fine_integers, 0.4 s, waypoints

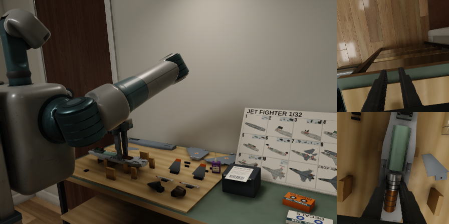R 494 64 876, 0 0 -100, 100 1 0, 28. L 496 434 888, 0 0 -100, 100 0 0, 24. Base. Camera -350 -816 1315, 80 57 -20, 57 -82 -6
49431,6423,87593,-22141,-22262,-33,2771,49556,43369,88830,22224,22132,-2,2439,0,0,0

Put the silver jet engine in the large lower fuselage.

49428,6513,87505,-22140,-22262,-11,3871,49578,43358,88817,22228,22137,5,5256,-2,-8,5
